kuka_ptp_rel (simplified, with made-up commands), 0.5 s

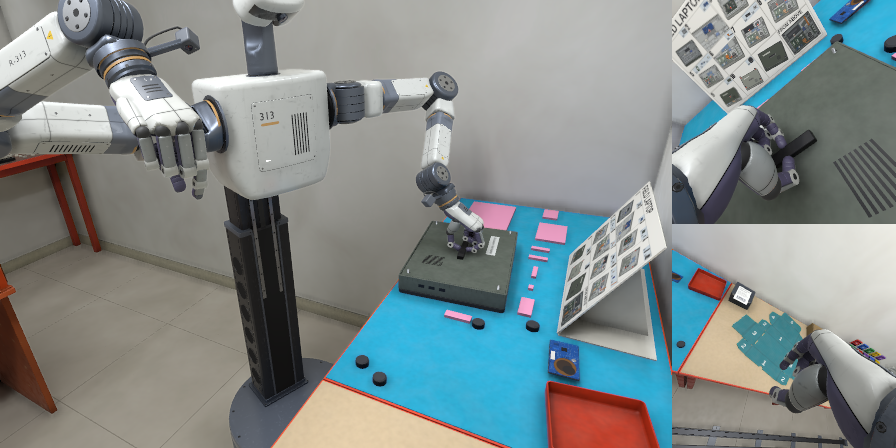R joints 147 77 -116 117 96 -79 29, 455 -342 457, 0 0 -100, 98 18 0, 15, tips 15 25 125, 15 68 125, 6 43 74, -10 41 66, -22 39 60. L joints 90 89 -138 131 10 -56 104, 356 393 54, 0 -1 -100, -91 -42 0, 6, tips 19 -29 109, 19 -56 108, 6 -45 63, -10 -43 56, -22 -42 51. Torso joints 752. Base. Camera 991 -495 628, -74 53 -41, 60 80 -5

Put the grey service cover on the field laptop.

R: PTP_REL {A1 0.55, A2 0.98, A3 0.26, A4 0.60, A5 0.04, A6 -0.64, A7 -0.19}
R: GRIP(15.2)
L: PTP_REL {A1 -0.72, A2 1.27, A3 -0.07, A4 2.05, A5 -1.69, A6 -1.27, A7 0.42}
L: GRIP(0.0)
SET_base({forward 0.0, left 0.0, turn_left -0.05})
